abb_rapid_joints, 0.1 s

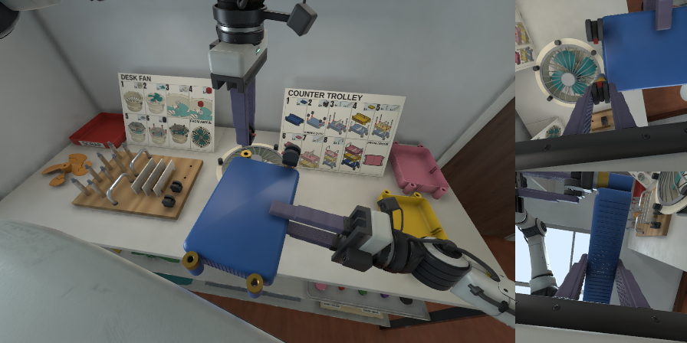R joints 54 48 -85 117 -13 26 -21, 322 70 275, -9 100 1, 0 1 -100, 44. L joints 121 40 -101 101 -66 95 157, 433 180 354, 0 1 -100, -99 -12 0, 27. Torso joints 372. Base. Head 23 48. Camera 143 31 599, 62 26 -74, 39 -92 0
T_ROB_R: MoveAbsJ [53.7,48.3,-84.8,117.4,-12.6,26.3,-20.9], vmax, fine, tool0;
T_ROB_R: g_MoveTo 44.4;
T_ROB_L: MoveAbsJ [120.8,40.1,-101.2,101.1,-65.7,95.0,156.7], vmax, fine, tool0;
T_ROB_L: g_MoveTo 26.8;
Set_torso [371.6];
Set_base [0.0,0.0,0.0];
Set_head [23.0,47.9];

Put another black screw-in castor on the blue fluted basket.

T_ROB_R: MoveAbsJ [53.2,48.3,-84.4,117.3,-12.4,26.6,-21.3], vmax, fine, tool0;
T_ROB_R: g_MoveTo 35.1;
T_ROB_L: MoveAbsJ [119.2,40.9,-102.0,103.1,-67.4,93.0,157.5], vmax, fine, tool0;
T_ROB_L: g_MoveTo 15.8;
Set_base [0.1,0.0,0.0];
